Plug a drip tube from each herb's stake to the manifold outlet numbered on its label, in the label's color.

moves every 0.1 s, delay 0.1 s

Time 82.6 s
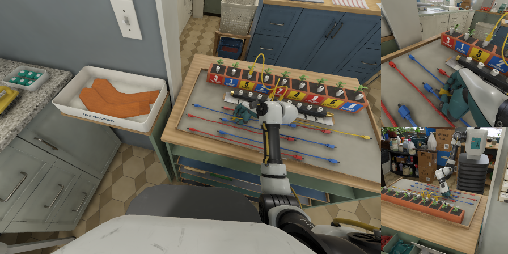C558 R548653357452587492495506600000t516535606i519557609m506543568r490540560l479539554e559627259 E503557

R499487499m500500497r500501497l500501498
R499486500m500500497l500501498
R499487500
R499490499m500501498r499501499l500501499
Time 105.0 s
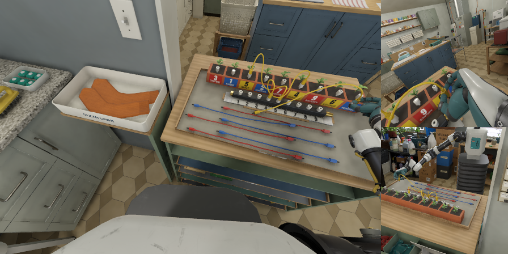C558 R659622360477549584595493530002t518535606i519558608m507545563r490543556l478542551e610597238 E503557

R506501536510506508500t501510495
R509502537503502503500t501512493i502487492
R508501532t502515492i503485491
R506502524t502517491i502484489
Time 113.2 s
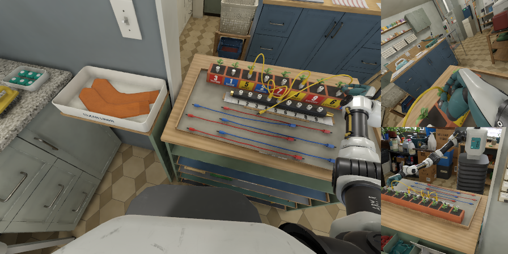C558 R666626383478539589597503523000t519537605i519554608m507545563r490542556l478542551e597597275 E503557

R495514496
R496517496
R496519496
R496520497
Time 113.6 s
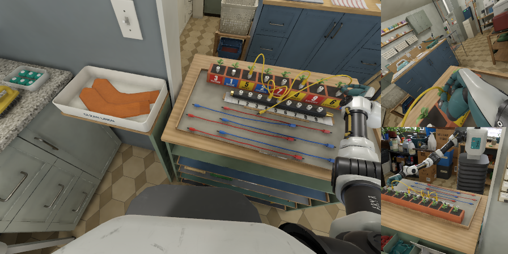C558 R666626383478538590597501523000t519537605i519554608m507545563r490542556l478542551e598597276 E503557

hold
hold
hold
hold
R497511497
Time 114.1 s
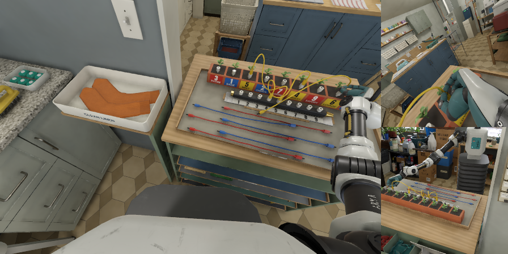C558 R666627383478539590597501523000t519537605i519553607m507545563r490542556l478542551e598597276 E503557

R498506497
R498502497
R498499497
hold
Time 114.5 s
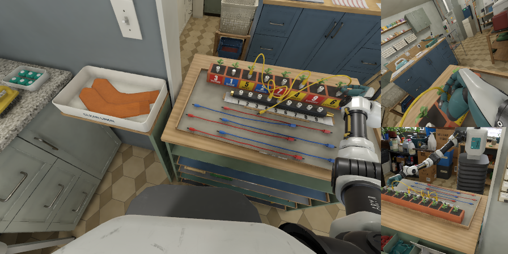C558 R665626382478540589597503523000t518537605i519553608m507545563r490542556l478542551e597598275 E503557

R498499498
hold
hold
R498497498t501513493i503487491m500500501r500500501l500500501
R498496498t500504498i501497496m500500502r500500503l501498502
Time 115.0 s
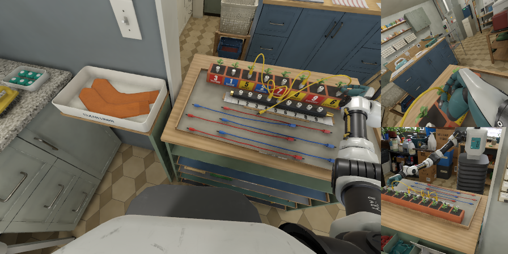C558 R665626382478540589597503523000t518537605i519553608m507545563r490542556l478542551e597598274 E503557

Rt499495501i499508499m500500506r500498508l501498504
R499496497t500491503i499511500m500499506r500499506l501498507
R500495491t500490503i499511500r500499503
R500494484t500495501i499506501m499500505r500500502
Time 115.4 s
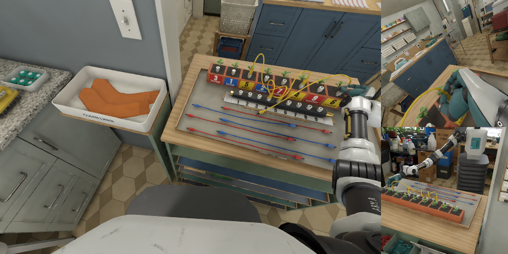C558 R665626382478540589597504523004t517533606i518560607m507545568r490541562l479539555e597598274 E503557

R498493476t500499499m499499505r500500502l500500502
R496492469
R491492461499498499500i500499500m500500502r500500502
R485492457499496497500
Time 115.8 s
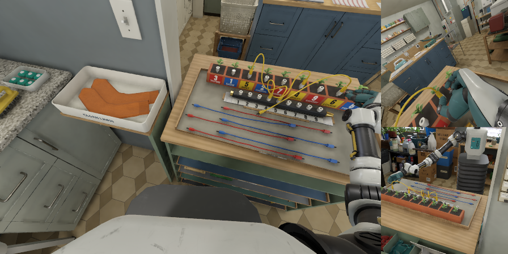C558 R665624370478541589597503523011t518529607i517566608m506543574r490541565l478539560e602602260 E503557

R475494463496492492500r500499501
R464498472493486486500
R458501485492482483500
R458505497491481482500
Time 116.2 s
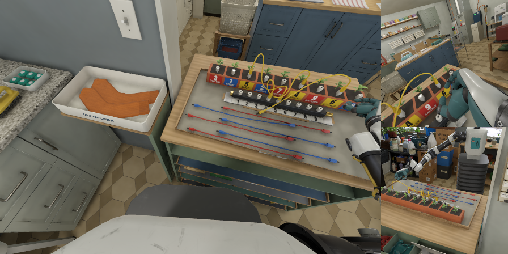C558 R656623358474549583594493534011t518528607i517565608m506544574r490540566l478539560e610597237 E503557

R460506504490481481500
R462506507490481481500
R464505507490481482500
R465504507490481482500
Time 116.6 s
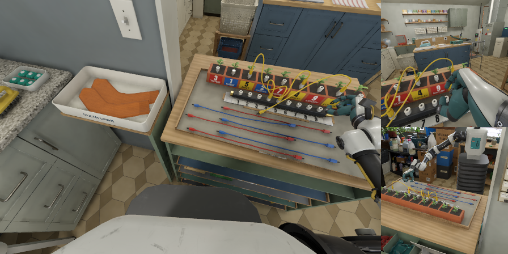C558 R637627358469570564573475563011t518528607i517565608m506544574r490540566l478539560e611596233 E503557

R466505507490481481500
R467505507490481481500
R467505508490481482500
R466504508490481481500
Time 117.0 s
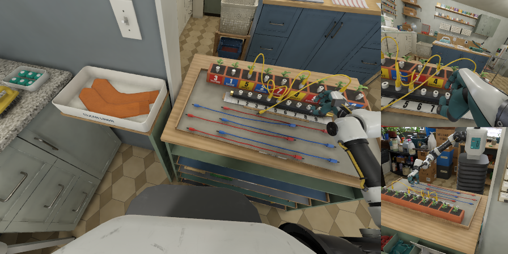C558 R622631360475586544544470584011t518528607i517565608m506544574r490540566l478539560e608600238 E503557

R466505508491482481500
R465506508491482481500
R464506508490482481500
R463506508490481481500
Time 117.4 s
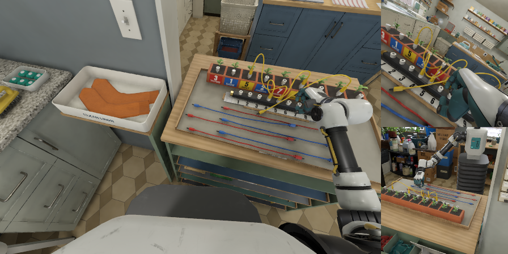C558 R610634363489595529515473595011t518528607i517565608m506544574r490540566l478539560e598609248 E503557

R460507509490481481500
R459509509490482482500
R461511508491484484500
R465513507493486486500
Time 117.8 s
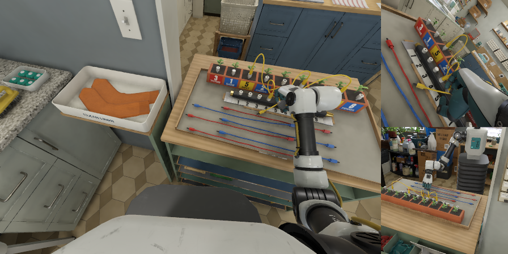C558 R592639366513598513479490597011t518528607i517565608m506544574r490540566l478539560e579618262 E503557

R476516504495490490500
R489518501497495495500
R497513499499498498500
hold
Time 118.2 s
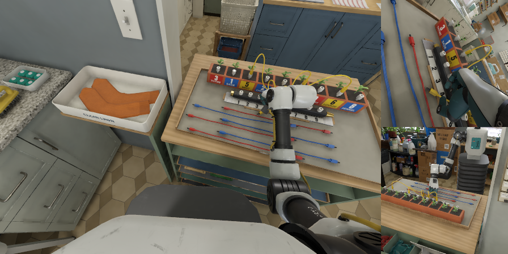C558 R585645368524597508467500594011t518528607i517565608m506544574r490540566l478539560e566622268 E503557

R499499499
hold
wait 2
R499498500
R500499500
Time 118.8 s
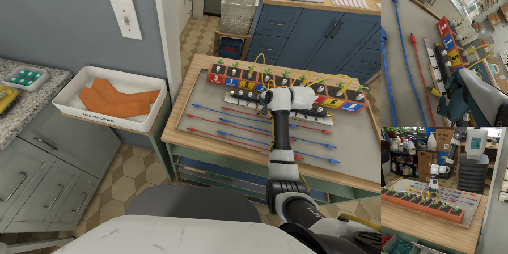C558 R585647368524597509466500594011t518528607i517565608m506544574r490540566l478539560e565622268 E503557

R500499500
hold
hold
R497505498
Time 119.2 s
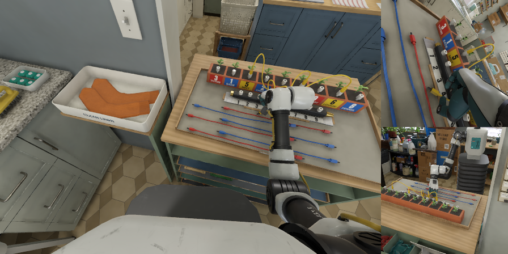C558 R585647368524597509466500594011t518528607i517565608m506544574r490540566l478539560e565622268 E503557

R496512496
R496514496500499499500
R498511498
R498508499
